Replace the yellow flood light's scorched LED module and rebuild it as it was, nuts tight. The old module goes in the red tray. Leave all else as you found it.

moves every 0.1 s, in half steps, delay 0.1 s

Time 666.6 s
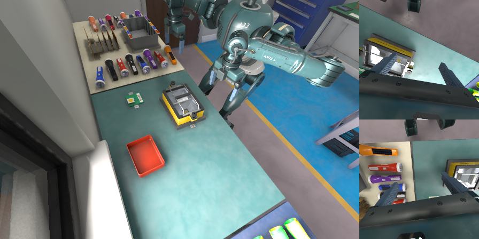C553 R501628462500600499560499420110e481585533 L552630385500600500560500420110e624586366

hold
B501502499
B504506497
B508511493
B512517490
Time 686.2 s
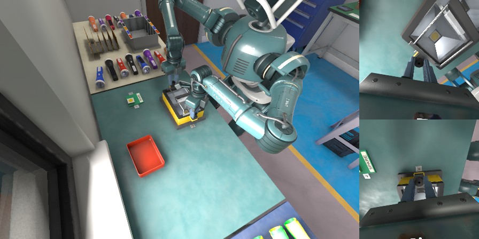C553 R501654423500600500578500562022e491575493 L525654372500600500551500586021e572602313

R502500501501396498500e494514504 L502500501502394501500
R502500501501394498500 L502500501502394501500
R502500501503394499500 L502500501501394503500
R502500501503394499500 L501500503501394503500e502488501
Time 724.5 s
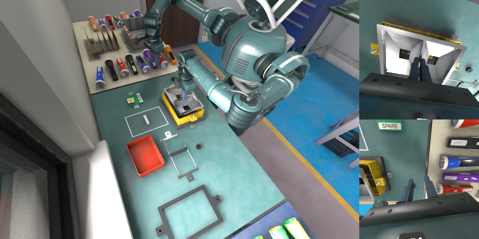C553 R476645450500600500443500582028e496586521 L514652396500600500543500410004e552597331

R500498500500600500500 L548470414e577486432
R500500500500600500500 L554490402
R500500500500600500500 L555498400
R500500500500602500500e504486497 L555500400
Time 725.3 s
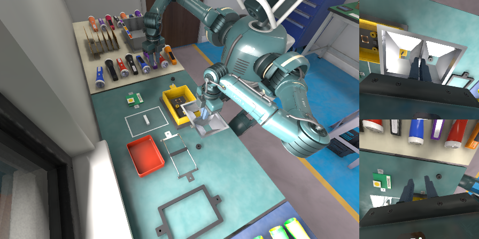C553 R476645450500600500569500572028e497581521 L535643358500600500543500410004e590597307

L555500400
R500500500 L555500400
L555500400
L554500402
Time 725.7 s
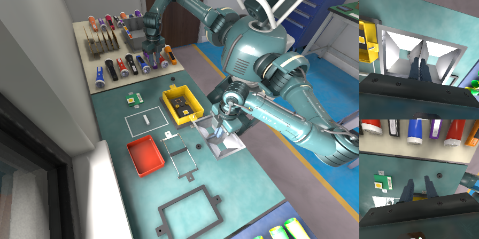C553 R476644450500600500571500571028e497581521 L546644336500600500543500410004e613602304

L554502402
L553512403
L551526407
L541556424
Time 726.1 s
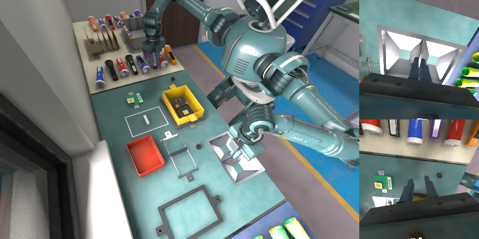C553 R476645450500600500571500571028e497581521 L558645315500600500543500410004e631605306

L529582445
L516592470
L505586489
L501562498
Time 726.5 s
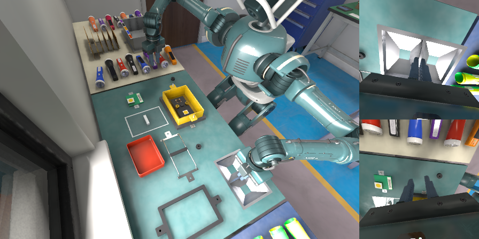C553 R476645450500600500571500571028e497581521 L565660302500600500543500410004e640607309

L500536500
L499516502
hold
hold
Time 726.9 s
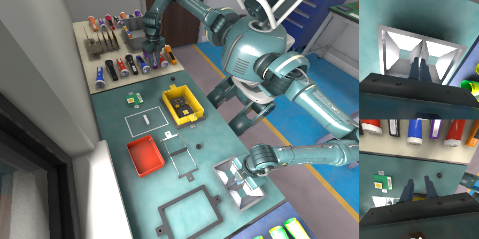C553 R476644450500600500570500571028e497581521 L565669302500600500543500410004e640608309

L499502502
L499500502500500500517
hold
hold
L500498500
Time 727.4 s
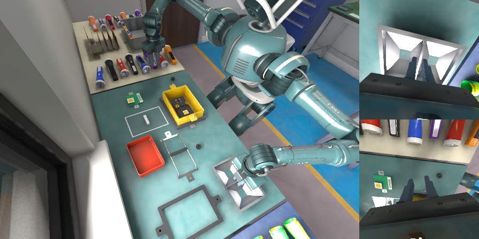C553 R476645450500600500571500571028e497582521 L565669302500600500543500410019e639608309

R502500496 L500494500
R515502483 L500478500
R532504465 L497460505500502500500
R549506444500502500500 L486446529500512500500
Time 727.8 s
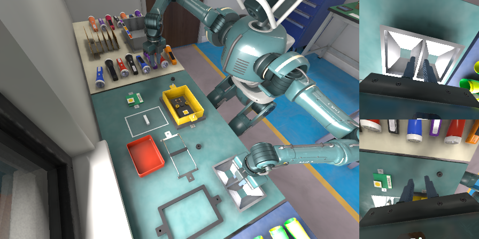C553 R478645447500600500571500571028e497581520 L565666302500600500543500410021e640608309

R558508430 L472440553500522500508
R563508424e484472428 L464448571500530500500
R563508424499502502500 L460460583501534498500
R566508423 L458466588501536498500
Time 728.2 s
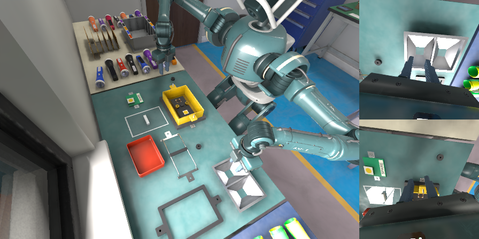C553 R491646432500600500571500570028e493577507 L559654314500600499526499404029e635607307

R566508423498502499500 L455468589502536501500
R565508425 L458470588502536501500
R563508424498502499500 L460472583500534500500
R563512424500502500500 L468478567500528500500e439464497
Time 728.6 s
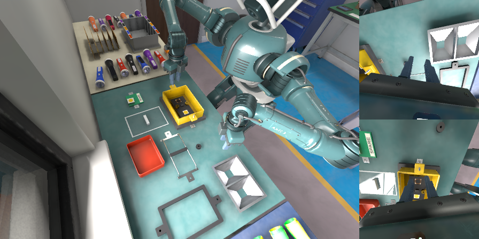C553 R505648416500600500572500569028e491573489 L550647334500600500499500400029e620606304

R562520426 L478484547502526501500e459460502
R554538439e511504417 L489490523502550501500
R540554453498502499500 L497498507501582498500
R521554475 L500500500500596500500
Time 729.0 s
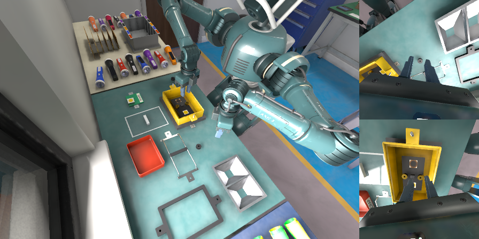C553 R517654402500600500573500568028e493572469 L546644342500600500467500405029e610600304

R506544492 L500502500500600500500
R500524500 L500500500500600500500
L498500499500600500500
L501500498500600500500
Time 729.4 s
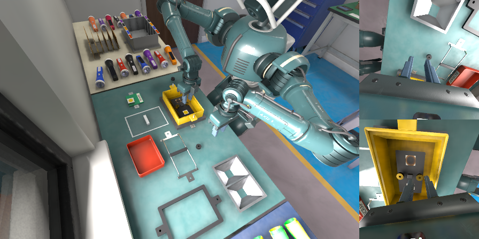C553 R519662400500600500574500568028e493576462 L546644342500600500412500452029e609601304

L500500500500600500500
L500500500500600500500e499496502
L500500500500600500500
L500500500500600500500
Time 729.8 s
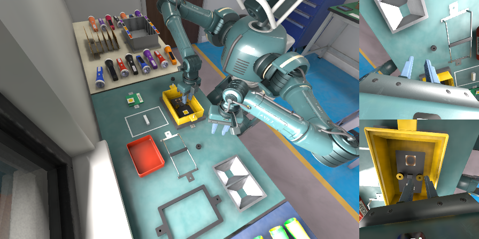C553 R519662400500600500574500568028e493576463 L546645342500600500403500525029e609602304

R500500500 L500500500500600500500
L500500500500600500500
L500500500498600499500
L500500500498600499500e501500498
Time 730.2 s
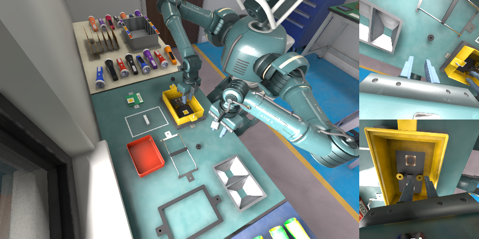C553 R519662400500600500574500568028e493576463 L546645342500600500445500584029e609603303

L500500500500600500500
L500500500500600500500
L500502500500594500500
L500500500500560500500
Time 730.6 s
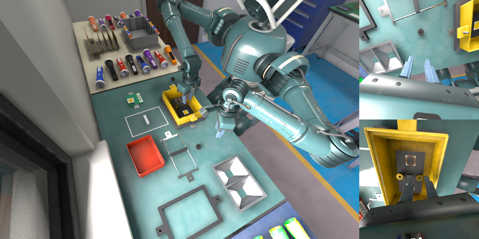C553 R519662400500600500574500568028e493576463 L546645342500600500516500599029e609603303

L500500500500522500500
L500500500
hold
hold
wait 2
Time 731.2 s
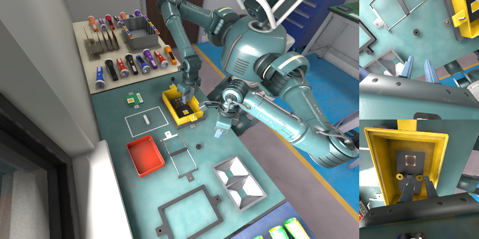C553 R519662400500600500574500568028e493576463 L546645342500600500533500594029e609604303

R500504500500506500500
R500508500500512500500
R501510503500514500500
R501512503500514500500
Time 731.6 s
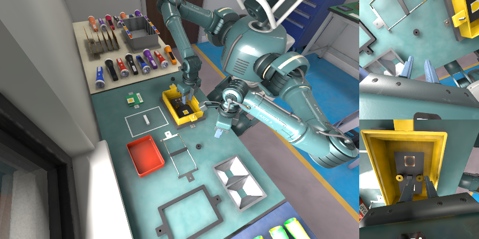C553 R519663400500600500577500563028e493576462 L546645342500600500533500594029e609604303

R502514501
R500516500
R500510500
R500504500
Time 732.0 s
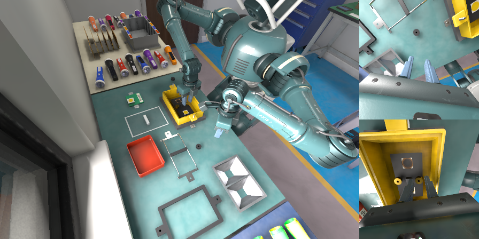C553 R519666400501600500580500560028e493577461 L546645342500600500533500594029e609604303

hold
R500500500500500500472
hold
hold
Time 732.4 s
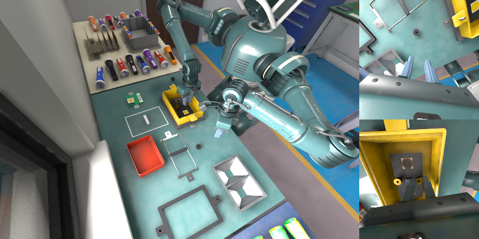C553 R519666400500600500580500560019e493578461 L546645342500600500533500594029e609604303

hold
R500500500500494500500
R500500500500456500500
R500500500500416500500
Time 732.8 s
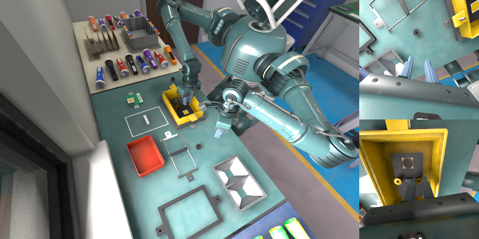C553 R519666400500600500577500564017e493578461 L546645342500600500533500594029e609604303

R500500500502398501500
R500500500502394501500
R500500500503394499500
R502500501503394499500e494512504
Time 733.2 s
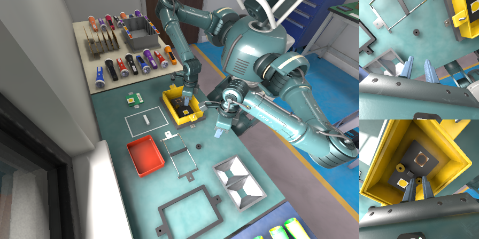C553 R519666400500600499513501599017e491582462 L546645342500600500533500594029e609604303

R502500501503394499500
R502500501503394499500
R499500502503394499500
R499500502502392501500
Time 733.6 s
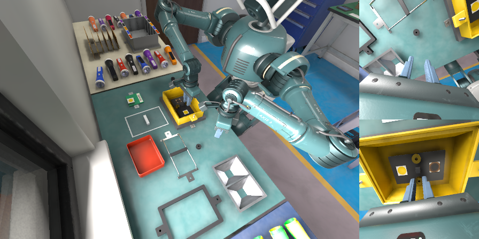C553 R519666400501600499439501579017e489585463 L546645342500600500533500594029e609604303

R499500502502392501500
R502500501502394501500e499506497
R502500501502394501500
R500500500502394501500
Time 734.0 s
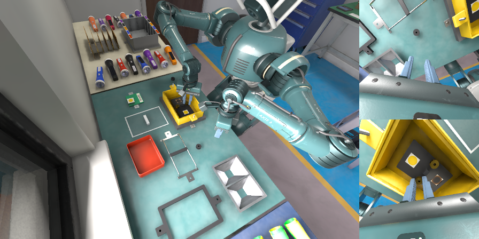C553 R519666400501600499401501512017e488588464 L546645342500600500533500594029e609604303

R500500500502394501500
R500500500502394501500
R500500500500394500500
R500498500500394500500e498504504
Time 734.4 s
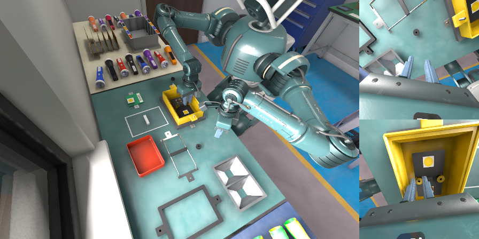C553 R519666400500600500422500438017e488591464 L546645342500600500533500594029e609604303

R500498500500392500500
R500498500503392499500
R500498500503394499500
R500498500503394499500
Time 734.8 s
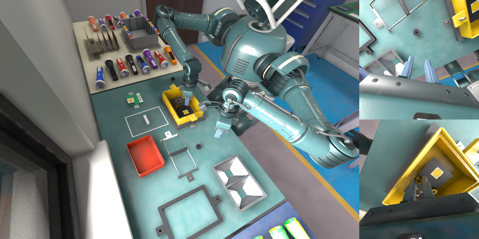C553 R519666400500600499490499401017e487593465 L546645342500600500533500594029e609604303

R500498500503394499500e498506499
R500498500502394501500
R500498500502394501500
R500498500502394501500
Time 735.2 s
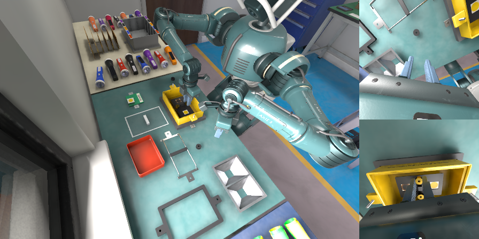C553 R519666400500600499563499422017e486595465 L546645342500600500533500594029e609604303

R500498500502394501500e501500498
R500498500502392501500
R502498501502392501500
R502498501502402501500
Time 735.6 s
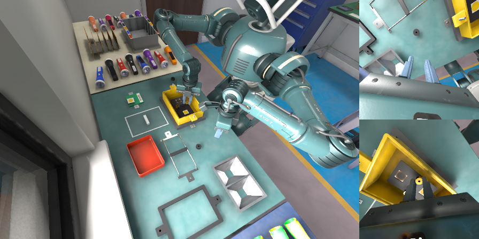C553 R519666400501600500600499491017e486596465 L546645342500600500533500594029e609604303

R502498501500438500500
R500498500500476500500
hold
hold
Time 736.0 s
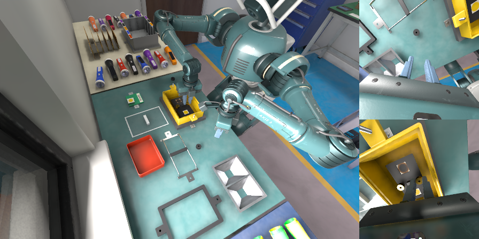C553 R519666400500600500596500528017e486598465 L546645342500600500533500594029e609604303

hold
hold
R502498501
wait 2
R502496501500500500510
R502496501500500500508
hold
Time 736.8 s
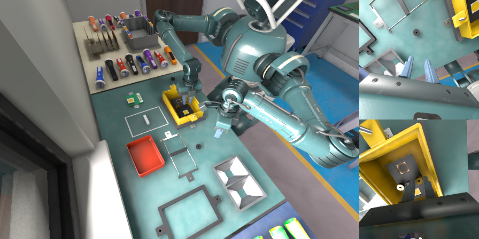C553 R519665400500600500596500528025e486598465 L546645342500600500533500594029e609604303

hold
R500500500500524500500
R500500500500564500500
R500500500499594502500e503486499
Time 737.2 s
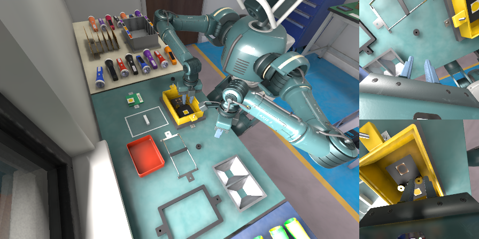C553 R519665400500600500599500515025e486597465 L546645342500600500533500594029e609604303

R500498500499604502500 Le502492501
R500498500500606500500
R500498500500606500500
R500500500500604500500
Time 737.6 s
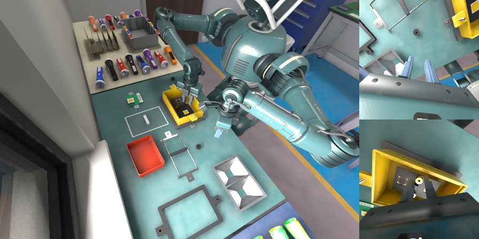C553 R519665400500600500582500442025e487595465 L546645342500600500533500594029e609603303

R500500500497604501500
R500500500497606501500
R500500500500606500500e504484497
R500500500500604500500
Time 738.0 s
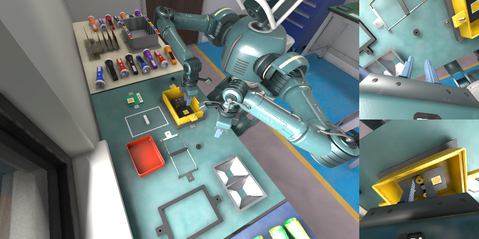C553 R519665400500600499517499402025e487594465 L546645342500600500533500594029e609603303

R500500500500604500500
R500500500500606500500
R498500499499606502500
R500500500499604502500
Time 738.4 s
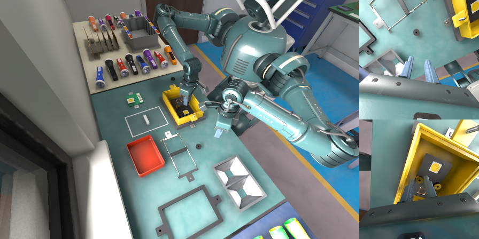C553 R519665400500600500443500418025e488591465 L546645342500600500533500594029e609603303

R500500500497604501500
R500500500497606501500e503486499
R500500500500606500500
R500500500500606500500
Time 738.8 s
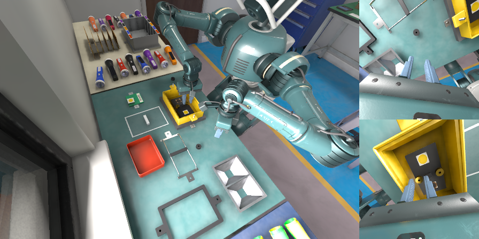C553 R519665400500600500402500482025e488589464 L546644342500600500533500594029e609603303

R500500500500604500500e505482498
R500500500497604501500
R500500500499606502500
R500500500500606500500
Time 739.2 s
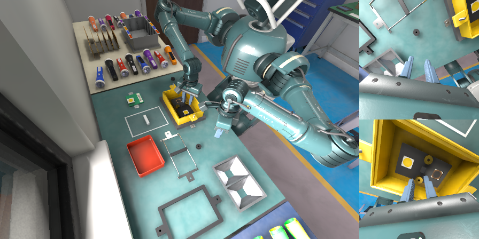C553 R519665400500600500417500556025e489586464 L546645342500600500533500594029e609603303

R500500500500604500500
R497500501499604502500e508480497
R500500500497606501500
R500498500498606499500
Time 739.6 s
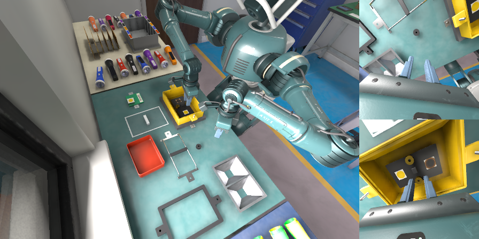C553 R519665400500600500481500598025e490583463 L546645342500600500533500594029e609603303

R500498500500604500500
R500500500500604500500
R500500500499606502500e512474493
R500500500499582502500
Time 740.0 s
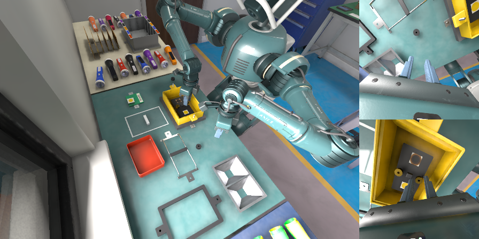C553 R519665400500600500555500583025e492579462 L546645342500600500533500594029e609603303

R500500500500540500500
hold
hold
hold
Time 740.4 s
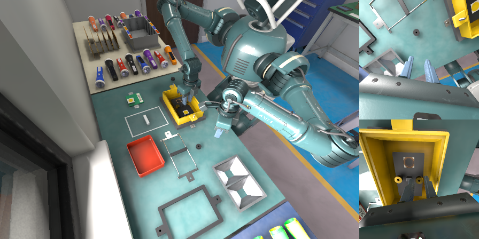C553 R519665400500600500576500565025e494576461 L546645342500600500533500594029e609602303

hold
hold
R500502500
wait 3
R500502500
R500504500500500500474
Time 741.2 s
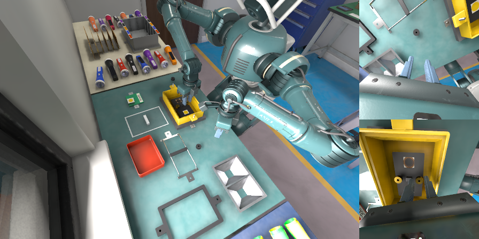C553 R519665400500600500576500565025e493576461 L546645342500600500533500594029e609602303

hold
hold
hold
R500500500500494500500
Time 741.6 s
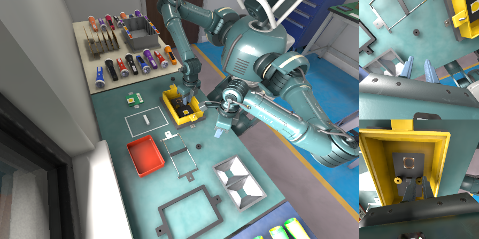C553 R519666400500600500576500565017e493577461 L546645342500600500533500594029e609602303

R500500500500458500500
R500500500500418500500
R502500501501398498500
R502500501501394498500
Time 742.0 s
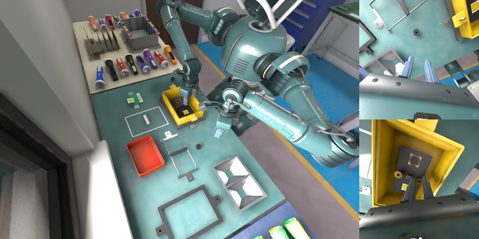C553 R519666400500600500544500590017e492579462 L546645342500600500533500594029e609603303

R502500501501394498500
R504500502503394499500
R504500502503396499500e495512502
R503500504503396499500
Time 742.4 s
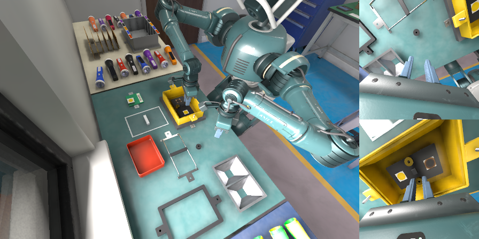C553 R519666400500600499468501595017e490583463 L546645342500600500533500594029e609602303

R503500504504394500500
R502500505504394500500
R502500505504394500500
R502500505504394500500
